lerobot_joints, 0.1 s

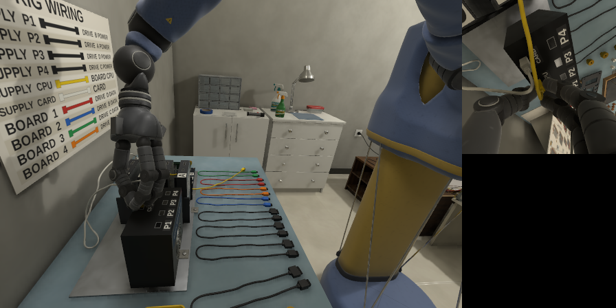R joints 145 55 93 82 67 23 69, 272 -1047 971, 43 6 -90, 41 87 26, 5, tips 0 -13 177, 15 15 179, -15 13 178. Torso joints 684. Base. Camera 622 -898 1231, -91 9 -41, 6 100 7
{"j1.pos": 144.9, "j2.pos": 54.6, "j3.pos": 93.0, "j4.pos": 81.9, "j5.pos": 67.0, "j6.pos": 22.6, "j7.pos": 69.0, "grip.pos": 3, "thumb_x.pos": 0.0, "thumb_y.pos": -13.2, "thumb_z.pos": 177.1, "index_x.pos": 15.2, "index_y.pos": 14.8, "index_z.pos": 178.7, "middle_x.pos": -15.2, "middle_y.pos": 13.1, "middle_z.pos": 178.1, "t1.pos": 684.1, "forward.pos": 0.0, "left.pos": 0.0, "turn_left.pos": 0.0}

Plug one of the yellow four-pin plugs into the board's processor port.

{"j1.pos": 144.9, "j2.pos": 54.6, "j3.pos": 93.0, "j4.pos": 81.9, "j5.pos": 67.0, "j6.pos": 22.5, "j7.pos": 69.0, "grip.pos": 1, "thumb_x.pos": 0.0, "thumb_y.pos": -13.0, "thumb_z.pos": 177.0, "index_x.pos": 15.2, "index_y.pos": 14.7, "index_z.pos": 178.4, "middle_x.pos": -15.2, "middle_y.pos": 8.1, "middle_z.pos": 178.1, "t1.pos": 684.1, "forward.pos": 0.0, "left.pos": 0.0, "turn_left.pos": 0.0}
